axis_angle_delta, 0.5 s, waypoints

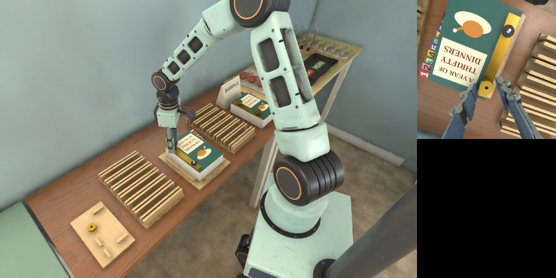R 465 -187 92, 0 -1 -100, -25 97 -1, 40. Base. Camera 122 378 744, 24 -68 -69, -93 -36 2

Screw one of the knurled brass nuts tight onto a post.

position: -0.2 0.2 0.0; rotation: 0.00 0.00 1.00 64.2
base: 0.0 0.0 0.0
